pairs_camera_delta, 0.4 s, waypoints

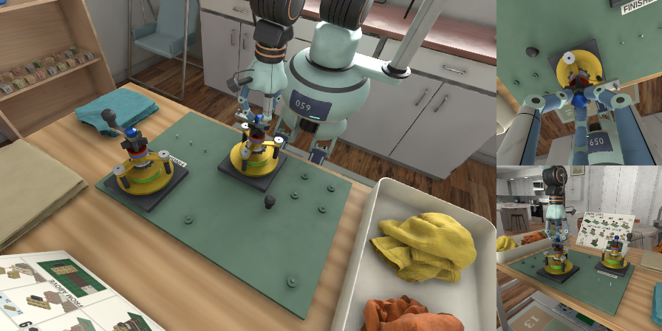R 29 -119 596, -9 66 74, -17 -75 64, 21, tips 0 -18 146, 18 7 146, -14 12 146. Base. Camera 553, 8 -66 -75

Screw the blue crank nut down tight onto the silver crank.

position x=-1 y=+0 z=+0 rotation rx=+0.0 ry=+0.2 rz=+0.2 grip=+15 thumb thumb_x=+0 thumb_y=-7 thumb_z=+1 index index_x=+5 index_y=+6 index_z=+1 middle middle_x=-10 middle_y=+0 middle_z=+1 | base forward=+0 left=+0 turn_left=+0.0
